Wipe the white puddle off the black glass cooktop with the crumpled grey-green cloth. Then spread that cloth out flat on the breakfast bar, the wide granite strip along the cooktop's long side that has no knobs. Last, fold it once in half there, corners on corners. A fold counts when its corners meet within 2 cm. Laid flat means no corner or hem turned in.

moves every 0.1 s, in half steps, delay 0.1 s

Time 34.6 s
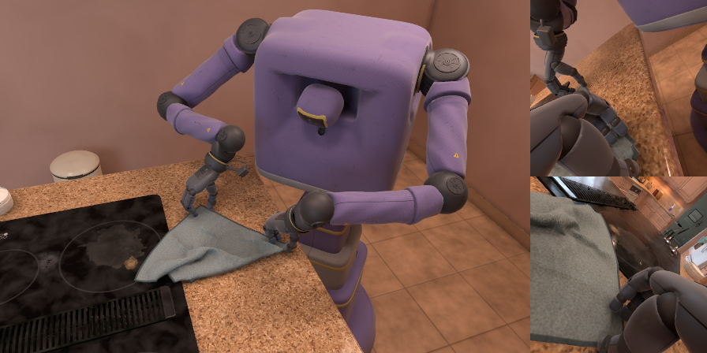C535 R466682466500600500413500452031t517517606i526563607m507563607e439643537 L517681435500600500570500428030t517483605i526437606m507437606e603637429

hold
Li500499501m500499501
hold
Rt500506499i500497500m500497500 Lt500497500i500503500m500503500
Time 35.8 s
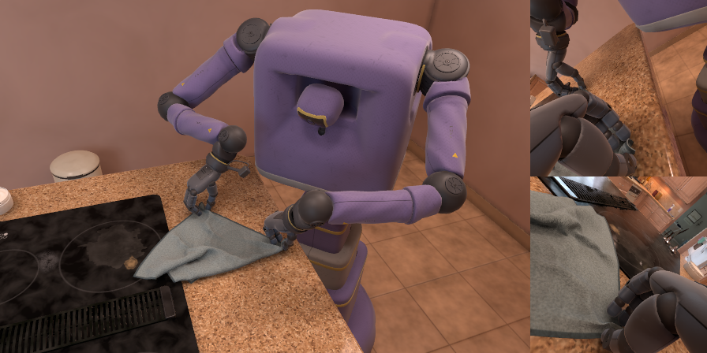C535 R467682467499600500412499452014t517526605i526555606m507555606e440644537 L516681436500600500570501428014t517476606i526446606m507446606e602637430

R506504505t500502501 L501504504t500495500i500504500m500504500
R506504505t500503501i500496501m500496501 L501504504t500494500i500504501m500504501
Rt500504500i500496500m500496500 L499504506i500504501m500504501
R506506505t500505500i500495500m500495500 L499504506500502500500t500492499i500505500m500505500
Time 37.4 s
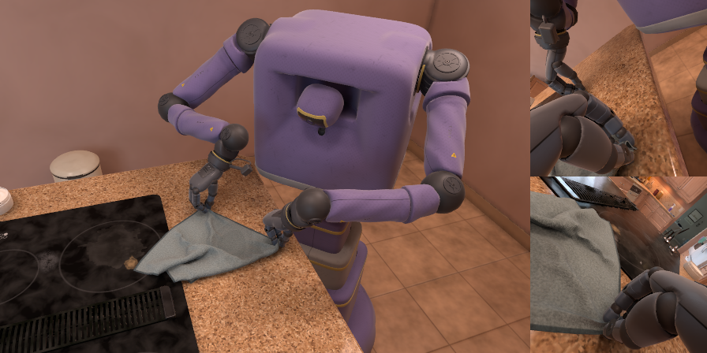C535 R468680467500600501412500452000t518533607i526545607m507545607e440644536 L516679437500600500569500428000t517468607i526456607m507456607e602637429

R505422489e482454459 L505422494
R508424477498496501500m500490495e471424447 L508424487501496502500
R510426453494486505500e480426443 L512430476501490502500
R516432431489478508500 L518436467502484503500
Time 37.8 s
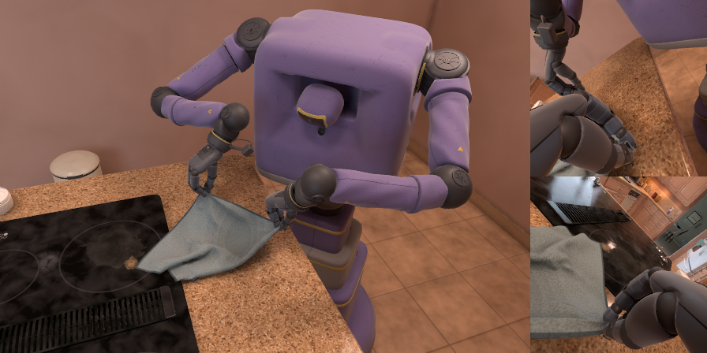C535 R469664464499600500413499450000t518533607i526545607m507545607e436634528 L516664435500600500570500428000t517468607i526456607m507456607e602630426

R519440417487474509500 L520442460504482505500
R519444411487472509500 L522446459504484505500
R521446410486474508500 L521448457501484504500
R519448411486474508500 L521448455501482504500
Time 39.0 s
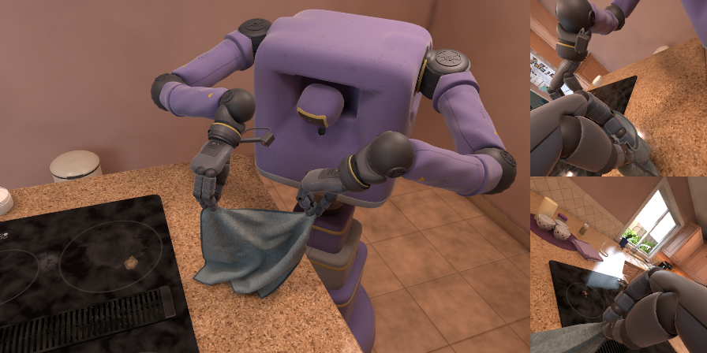C535 R479630407490595469456468416000t518533607i526544607m507544607e447613498 L529630406490599504591511459000t517468607i526456607m507456607e616615420

R517448411486474508500e539472462 L524448455502484506500
R515448412484474509500e543470461 L521448455504484505500
R516450417486474508500 L521448457502482503500
R513456426488478507500 L520454463502484503500
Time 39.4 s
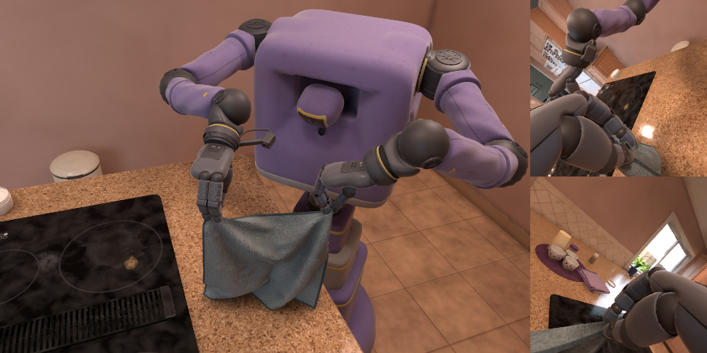C535 R483619386491590458476457413000t518533607i526544607m507544607e455607489 L534619395486599504595515471000t517468607i526456607m507456607e618609419

R511462440489482505500 L516462471500488503500
R508474460492488503500 L510474480500492503500
R503486483496494501500 L504486492
hold
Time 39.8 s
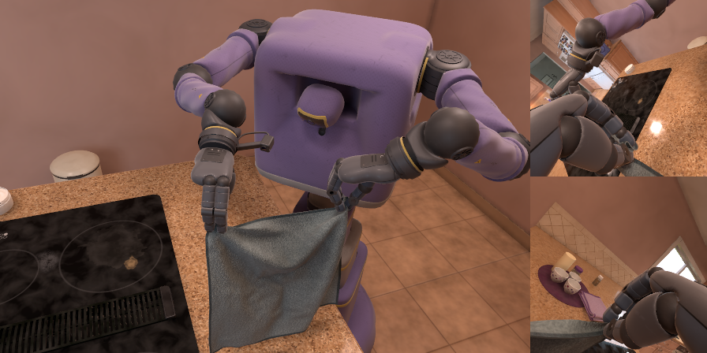C535 R485611372494587451490451414000t518533607i526544607m507544607e464601483 L537611388483599503597517480000t517468607i526456607m507456607e619605418

hold
hold
hold
R499498506 L499498506
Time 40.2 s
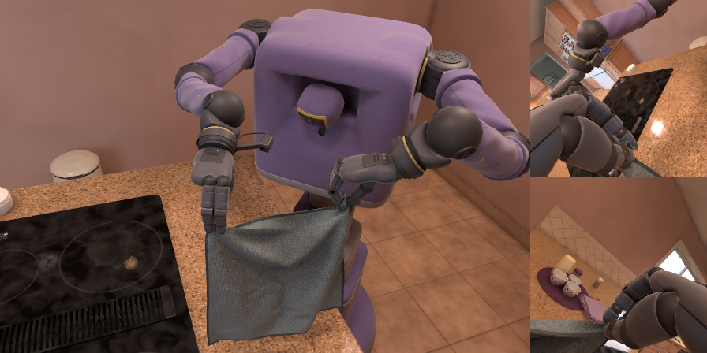C535 R485611371494587450490450414000t518533607i526544607m507544607e465601483 L537611388483598503597517481000t517468607i526456607m507456607e619605418

R498498507 L498498507
hold
hold
hold
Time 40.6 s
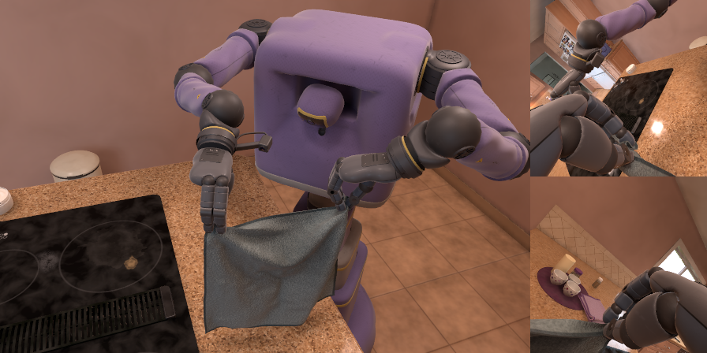C535 R485611372494587450490450414000t518533607i526544607m507544607e464601483 L537611388483598503597517481000t517468607i526456607m507456607e619605418

hold
hold
hold
hold
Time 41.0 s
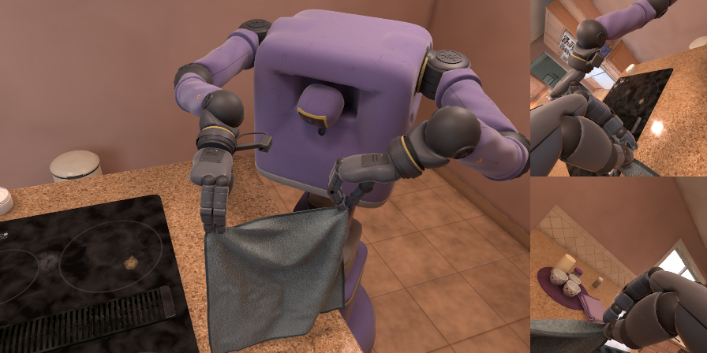C535 R485611372494587451490450414000t518533607i526544607m507544607e464601483 L537611388483598503597517481000t517468607i526456607m507456607e619605418

hold
hold
hold
R498526514 L497524512
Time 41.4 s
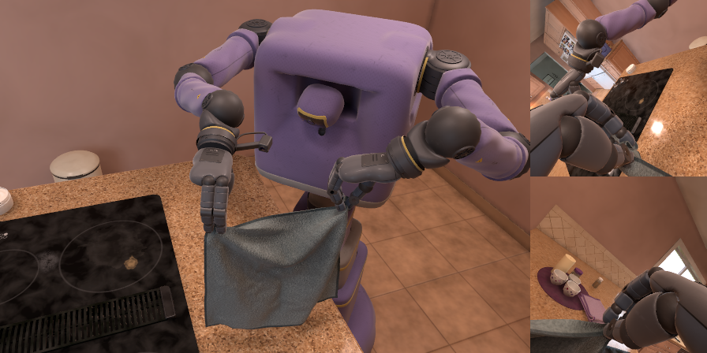C535 R485611372494587451490450414000t518533607i526544607m507544607e464601483 L537611388483598503597517481000t517468607i526456607m507456607e619605418

R495554524 L492552523e512528503
R487568539506502501500 L486568538500502497500
R482562553510504500500 L482566553499506496500
R479560563512504496500e457530536 L478562565498508497500
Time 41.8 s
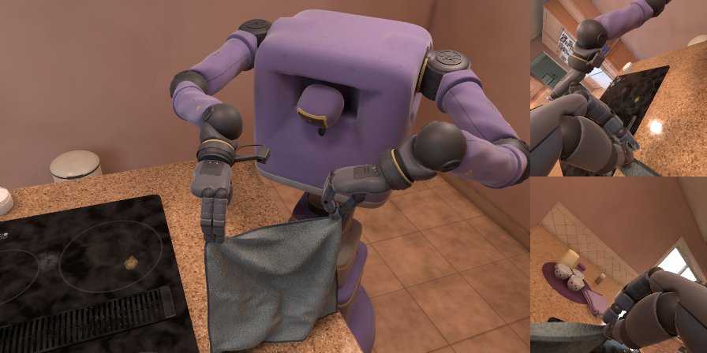C535 R484621376494587452490452413000t518533607i526544607m507544607e460608486 L535621392484599504597517480000t517468607i526456607m507456607e622610419

R478558565514504495500 L478558568498508497500
R478558565515504497500 L478558568499506496500
R478560565516504498500 L477560567499506496500
R477558564516506498500 L477560567498508494500
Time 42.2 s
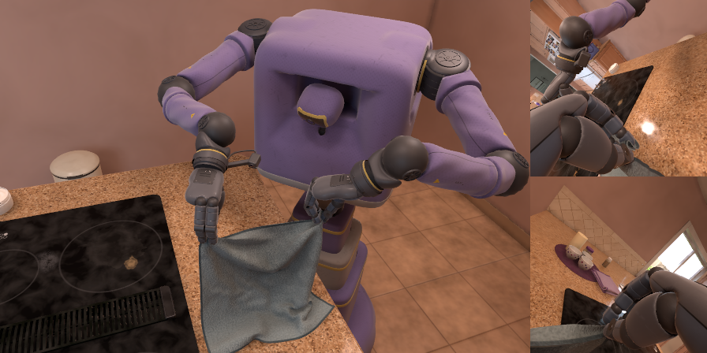C535 R479634390495592461486460409000t518533607i526544607m507544607e451614495 L531634406487599503596514475000t517468607i526456607m507456607e623618421

R478558565515506497500 L478558568498508494500
R477556567515504497500 L476556569499508496500
R477554567515504497500e469514542 L478554571499508496500
R476552569515504497500 L478552571499508496500
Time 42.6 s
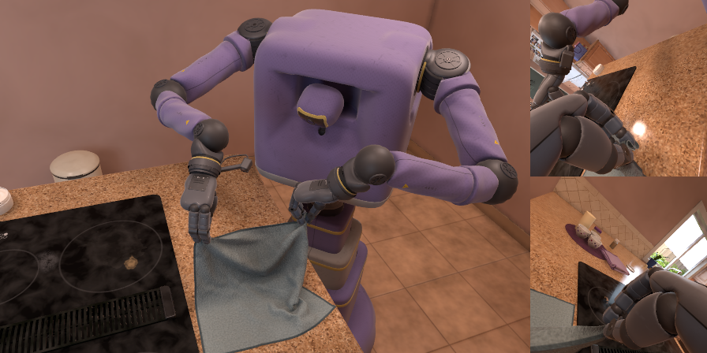C535 R474648404495596472482471406000t518533607i526544607m507544607e444620504 L526647420491600503595510469000t517468607i526456607m507456607e621625423

R478550571515504497500 L476548572499508496500
R476548572516506498500 L476546575496508495500e471520508
R476548572516506498500 L476546575496508495500e470520510
R476546572515504497500 L477546574499508496500e465524513
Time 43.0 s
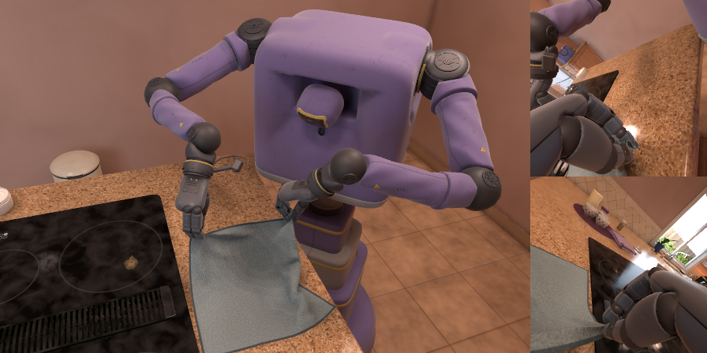C535 R469659419496598483478482404000t518533607i526544607m507544607e437623515 L520659436494600502593506463000t517468607i526456607m507456607e616631425

R478546571515504497500 L477546574499508496500
R476548569518506497500 L477546574499508496500
R478550565518506497500 L478548568499508496500
R486550545512504499500 L486548545498504497500
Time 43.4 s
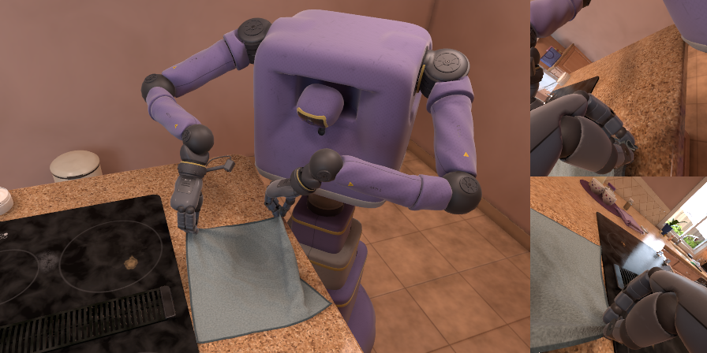C535 R464670434498600494474494404000t518533607i526544607m507544607e433625526 L515669451498600501591502458000t517468607i526456607m507456607e608637428

R495546521506502498500 L495546521499502498500
R503538500 L504538502
R506528491 L507528492
R504514492 L505514494
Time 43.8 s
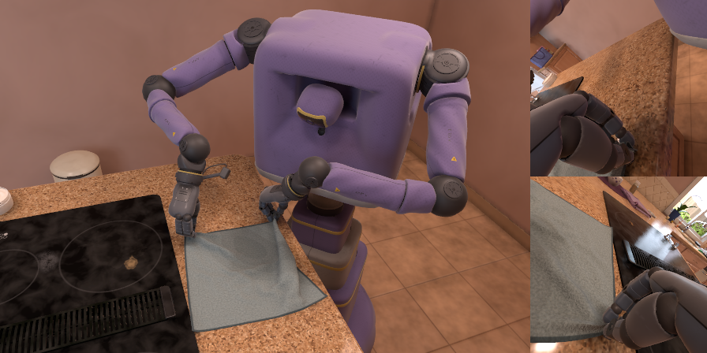C535 R462680440500600500472500404000t518533607i526544607m507544607e433628530 L513679457500600500590500456000t517468607i526456607m507456607e605641432

L503504498
hold
hold
R501496502t502526488 L503496500499500498500i500517491m500510495
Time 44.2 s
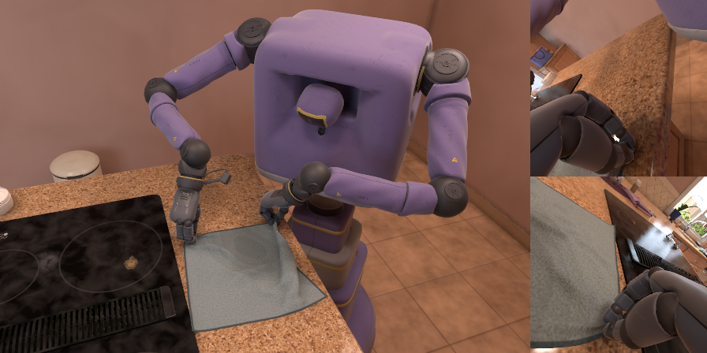C535 R462682439500600500472500404000t518533607i526544607m507544607e434629529 L513681456500600500590501456000t517468607i526456607m507456607e606642432

R501492502t501517492i500492494m500497497 L503494500t502483493i500509494m500504497
R502488503t500500498i500505498m500508499 L500490503t500499497i500495498m500492499
R502488503t499488499i500515500m500512500 L501488504t500511499i500485499m500488499
R502488503t499485500i500516500m500512500 L501488504t500513500i500483500m500484500
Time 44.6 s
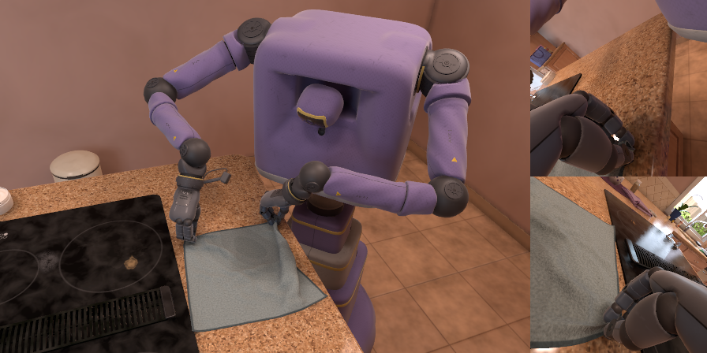C535 R462681439500600500472500404000t517533606i526546606m507546606e433629529 L513680456500600500590500456000t517468606i526455607m507455607e606641432

R500488503m500512500 L502488503t500513500i500487500m500487500
R500488503t500494500i500506500m500506500 L502488503t500506500i500494500m500494500
R501486504i500502500m500502500e496488498 L501486504i500499500m500499500
R500472507500496500500 L500474507500504500500
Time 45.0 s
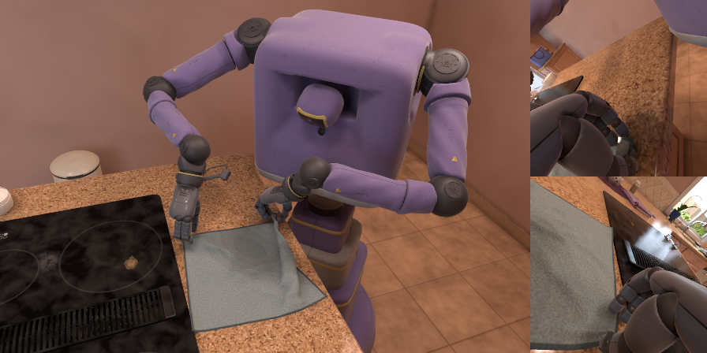C535 R462680440500600500472500404025t516520606i526561606m507561606e433628529 L513678457500600500590500456026t517480605i526439606m507439606e605641431

R498458507500488500500 L501460509500512500500
R496458505500472503500 L503460508500528500500
R494460502498454501500 L506464505501546502500
R494464502500446500500 L508466504501554502500
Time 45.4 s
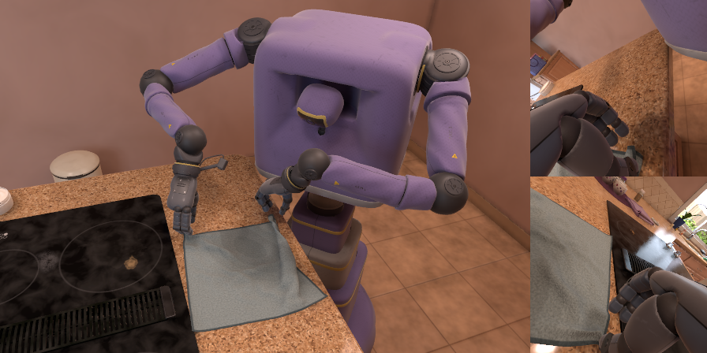C535 R461673441499600500482500402025t517520605i526561606m507561606e430623531 L513672458500600500584500446026t517481605i526440607m507440607e603637430

R493462500500446500500 L508464504500554500500
R494464499500450500500 L508466504500550500500
R496468498500458500500 L508472504500542500500
R500480500498474501500 L507482502500524500500
